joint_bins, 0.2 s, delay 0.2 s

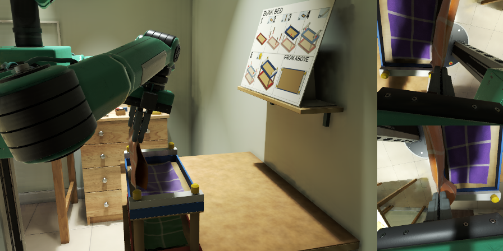R joints 105 73 -86 134 -60 106 -23, 336 -314 300, -27 0 -96, 96 -1 -27, 2. L joints 96 -3 -81 103 112 -93 17, 334 -147 292, -25 1 -97, -97 0 25, 2. Torso joints 620. Base. Camera 292 -1020 518, 22 94 -26, 97 -23 0

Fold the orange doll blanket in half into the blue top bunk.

128 128 128 128 128 128 128 0 128 128 128 128 128 128 128 0 128 128 128 128
